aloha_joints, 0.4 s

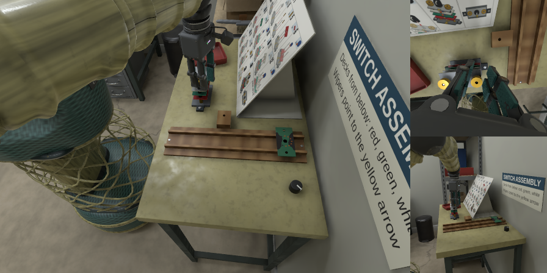R joints 126 35 69 122 -65 -76 -76, 564 -38 109, 0 -1 -100, -42 -91 1, 29. Torso joints 426. Camera 643 -550 521, -11 59 -80, 99 7 -8
[2.192, 0.608, 1.198, 2.134, -1.131, -1.331, -1.333, 0.26, 0.426]

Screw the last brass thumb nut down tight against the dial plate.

[2.103, 0.607, 1.300, 2.124, -1.174, -1.395, -2.071, 0.26, 0.427]
